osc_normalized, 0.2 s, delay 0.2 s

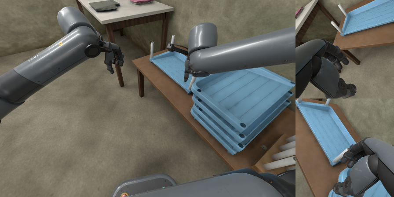R 519 -271 785, 0 1 -100, 79 -62 -1, 46, tips 16 16 124, 26 78 125, 6 78 125, -13 41 66. L 598 51 811, -1 1 -100, -86 52 1, 46, tips 17 -16 123, 26 -78 124, 6 -78 124, -15 -79 121. Base. Head -10 50. Camera 127 -13 1127, 63 -11 -77, -18 -98 0

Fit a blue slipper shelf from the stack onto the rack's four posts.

[0.000, 0.000, 0.000, 0.000, 0.000, 0.000, 0.05, 0.000, 0.000, 0.000, 0.000, 0.000, 0.000, 0.000, 0.000, 0.000, 0.000, 0.000, 0.000, 0.000, 0.000, 0.000, 0.000, 0.000, 0.000, 0.04, 0.000, 0.000, 0.000, 0.000, 0.000, 0.000, 0.000, 0.000, 0.000, 0.000, 0.000, 0.000, 0.277, -0.006, -0.074, 0.000, 0.000]
